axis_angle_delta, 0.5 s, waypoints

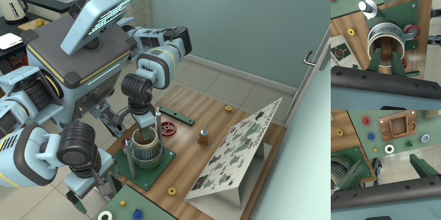R 502 -346 993, 0 0 -100, 0 -100 0, 110. L 451 -97 956, 1 0 -100, -90 43 -1, 25. Base. Camera 830 -473 1578, -43 58 -69, 82 58 -3

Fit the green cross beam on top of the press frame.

right position: 0.0 0.0 0.0
left position: 0.0 0.0 0.6; rotation: 0.56 0.83 -0.01 0.5; gripper: 4.8
base: 0.0 0.0 0.0
